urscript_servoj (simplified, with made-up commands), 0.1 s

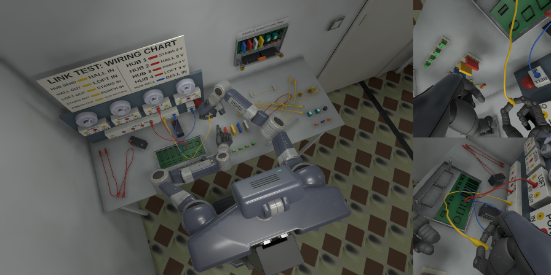R joints 2 72 -55 39 76 -84 -50, 592 3 182, -13 -15 -98, 15 97 -17, 0, tips 18 35 107, 19 55 108, 7 45 63, -10 43 56, -22 41 51. L joints 23 57 -101 109 2 -72 -86, 504 -23 210, 98 -17 3, 2 26 97, 16, tips 15 -25 124, 15 -69 125, 6 -43 74, -10 -41 66, -21 -39 59. Torso joints 691. Base. Camera 11 177 1474, 35 -9 -93, -32 -95 -3
right: servoj([0.0325, 1.2634, -0.9521, 0.6738, 1.3254, -1.4574, -0.8746])
right: rq_move(254)
right: set_thumb([0.018, 0.035, 0.107])
right: set_index([0.019, 0.055, 0.108])
right: set_middle([0.007, 0.045, 0.063])
right: set_ring([-0.010, 0.043, 0.056])
right: set_little([-0.022, 0.041, 0.051])
left: servoj([0.4065, 0.9963, -1.7678, 1.8999, 0.0284, -1.2623, -1.4953])
left: rq_move(212)
left: set_thumb([0.015, -0.025, 0.124])
left: set_index([0.015, -0.069, 0.125])
left: set_middle([0.006, -0.043, 0.074])
left: set_ring([-0.010, -0.041, 0.066])
left: set_little([-0.021, -0.039, 0.059])
set_torso([0.691])
set_base([0.000, 0.000, 0.0000])

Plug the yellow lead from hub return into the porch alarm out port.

right: rq_move(255)
right: set_thumb([0.018, 0.047, 0.101])
right: set_index([0.022, 0.041, 0.098])
right: set_middle([0.007, 0.045, 0.062])
right: set_ring([-0.010, 0.043, 0.055])
right: set_little([-0.021, 0.041, 0.051])
left: servoj([0.4637, 1.0039, -1.7938, 1.8295, 0.0148, -1.1360, -1.5018])
left: set_thumb([0.015, -0.026, 0.124])
left: set_middle([0.005, -0.043, 0.075])
left: set_little([-0.022, -0.039, 0.059])
